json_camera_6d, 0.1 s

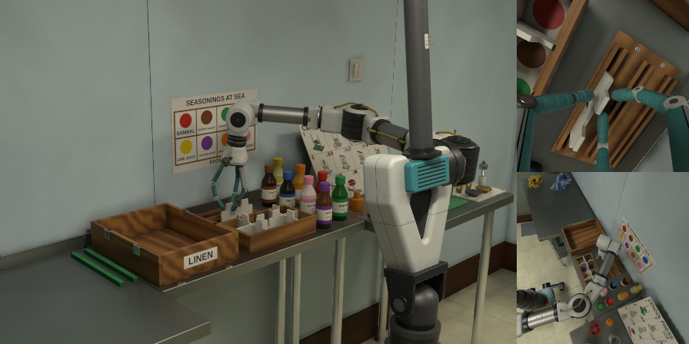R -93 104 2100, -13 93 34, -66 -34 67, 27, tips 0 -19 199, 17 10 200, -17 10 199. Base. Camera 1555, 1 -96 -27
{"arm": {"position": [-0.093, 0.104, 2.100], "rotation": [-0.737, 0.145, -0.660, -0.664, -0.336, 0.668], "gripper": 0.027, "thumb": [0.000, -0.019, 0.199], "index": [0.017, 0.010, 0.200], "middle": [-0.017, 0.010, 0.199]}, "base": [0.000, 0.000, 0.000]}

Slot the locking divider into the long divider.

{"arm": {"position": [-0.092, 0.107, 2.101], "rotation": [-0.737, 0.145, -0.660, -0.665, -0.336, 0.667], "gripper": 0.027, "thumb": [0.000, -0.020, 0.199], "index": [0.017, 0.010, 0.200], "middle": [-0.017, 0.010, 0.199]}, "base": [0.000, 0.000, 0.000]}
